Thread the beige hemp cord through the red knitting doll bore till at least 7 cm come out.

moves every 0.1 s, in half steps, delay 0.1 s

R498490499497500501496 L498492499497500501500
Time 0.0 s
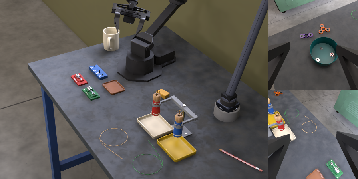C535 R495706632490554416400494508066 L619708454420560490494508599066

R497498493500500500500
R494510484506502499492
R491528467512502496500
R488546449519500496496
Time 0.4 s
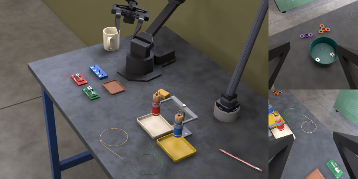C535 R495706631490555417401495509057 L619708454420560490494508599066

R481558427526500498500
R475564411529502500495
R473570400532502499500
R473568396532502499496
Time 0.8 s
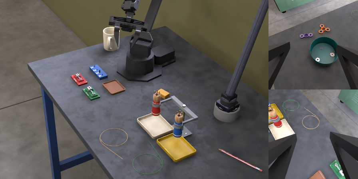C535 R492717620492567426400497509048 L619708454420560490494508599066

R472570397532502499500
R473572400533502498495
R477576401534502496500
R479578397534502496496
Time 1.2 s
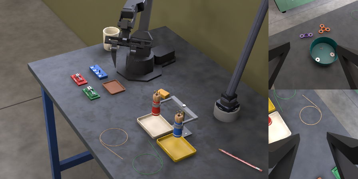C535 R489731606492581442400497510039 L619708454420560490494508599066

R479578395534502496500
R478578392534502496495
R476578392534502496500
R474578394534504496500
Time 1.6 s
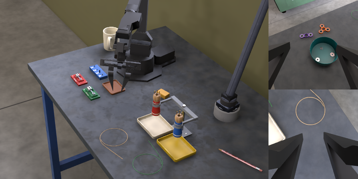C535 R485745591494592460401499511030 L619708454420560490494508599066

R476576400532504495500
R478568406528502497500
R481554420521502497500
R486534435516500498500
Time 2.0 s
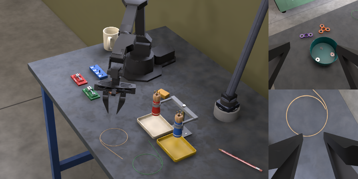C535 R481759577497598479401499512030 L619708454420560490494508599066

R491516453
hold
hold
hold
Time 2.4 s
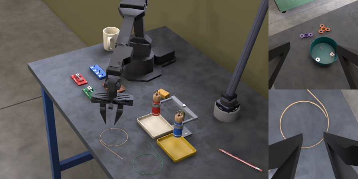C535 R480765572498599486401500512030 L619708454420560490494508599066

R499484487
R492494494496504499500
R484506502496508499497
R476522511496512499500
R470538521496514499500
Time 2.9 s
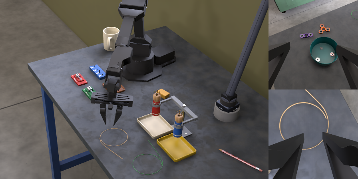C535 R479766571498599485401500514027 L619708454420560490494508599066

R470544523496514499500
R472544520496512499500
R478540514
R484534509497506501500
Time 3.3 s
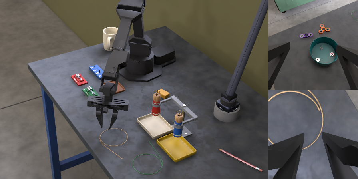C535 R475773575497599484402501520027 L619708454420560490494508599066

R491530503
R494526501
R494520498497500501500
R494514498
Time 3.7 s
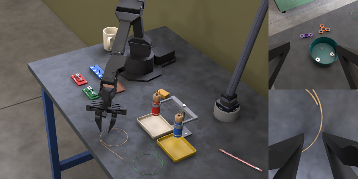C535 R474778576497599484402501521027 L619708454420560490494508599066

hold
hold
R494514498500500500473
hold
hold
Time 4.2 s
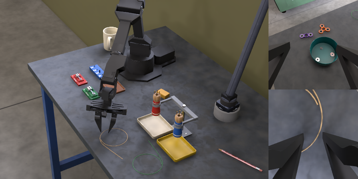C535 R474778576497599483402501521027 L619708454420560490494508599066

hold
hold
hold
hold
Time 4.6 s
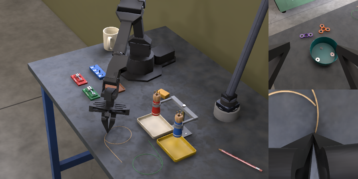C535 R477779575499599484402502519000 L619708454420560490494508599066

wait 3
R485472490495504504500
R497430479492500502500
R505384474491500503500
R516340469488496504500
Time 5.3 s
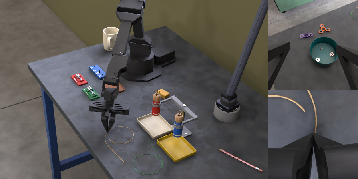C535 R477778576499599484402502519000 L619708454420560490494508599066

R526318472488494507500
R535320480489490509500
R534338489491486511500
R530360491489480512500
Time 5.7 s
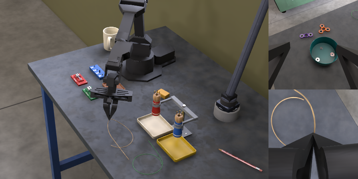C535 R480758573498599484401500517000 L619708454420560490494508599066

R523384491488478514500
R516400491487476516500
R509404489485474519500
R504400491486470522500
